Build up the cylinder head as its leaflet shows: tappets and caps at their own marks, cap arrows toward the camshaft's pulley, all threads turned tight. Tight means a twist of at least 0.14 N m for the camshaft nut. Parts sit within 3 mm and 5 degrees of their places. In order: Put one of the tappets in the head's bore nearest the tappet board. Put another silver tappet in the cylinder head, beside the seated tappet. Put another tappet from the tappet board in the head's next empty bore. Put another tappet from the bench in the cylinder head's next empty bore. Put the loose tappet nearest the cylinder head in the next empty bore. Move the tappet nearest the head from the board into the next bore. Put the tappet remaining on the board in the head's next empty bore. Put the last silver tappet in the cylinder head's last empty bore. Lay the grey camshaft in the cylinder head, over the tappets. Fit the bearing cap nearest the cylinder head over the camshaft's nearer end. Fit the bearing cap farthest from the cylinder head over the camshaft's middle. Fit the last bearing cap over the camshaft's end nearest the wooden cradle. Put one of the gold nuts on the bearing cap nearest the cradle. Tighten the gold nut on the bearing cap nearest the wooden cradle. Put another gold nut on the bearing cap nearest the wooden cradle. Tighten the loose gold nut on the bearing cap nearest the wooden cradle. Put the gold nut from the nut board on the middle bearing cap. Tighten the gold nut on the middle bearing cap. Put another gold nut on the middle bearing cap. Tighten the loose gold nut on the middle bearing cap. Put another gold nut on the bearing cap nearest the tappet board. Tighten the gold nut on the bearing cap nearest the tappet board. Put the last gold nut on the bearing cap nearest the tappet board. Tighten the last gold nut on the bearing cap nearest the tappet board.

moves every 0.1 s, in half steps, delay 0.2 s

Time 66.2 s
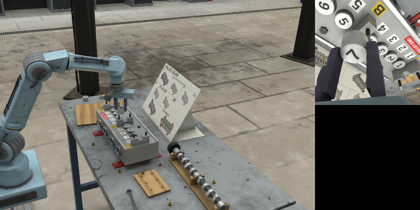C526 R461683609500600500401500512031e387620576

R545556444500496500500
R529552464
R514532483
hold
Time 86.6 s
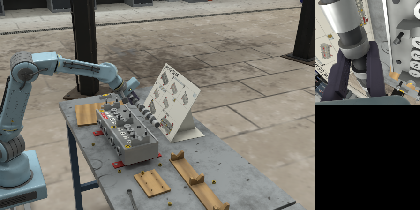C526 R477674613554581525427559466020e377617567

R446524548
R459544536
R476554518
R487546506
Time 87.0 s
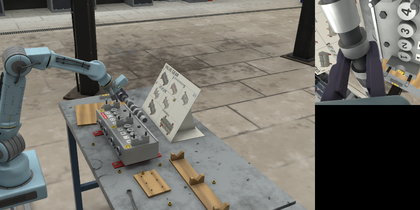C526 R464678626554580525428560465020e369614573

R494524500
hold
R497490499
hold
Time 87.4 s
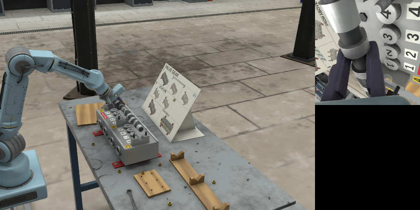C526 R461689628553581526427559465020e371614575

R497494499
R498508501
R498524501
R498528501
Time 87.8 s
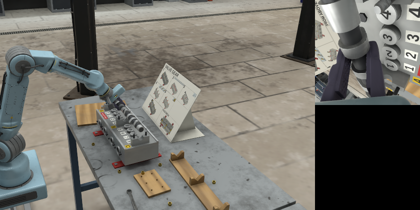C526 R461690628554580526428559465020e372614575

R496524499
R496518499
R496514499
R496506499
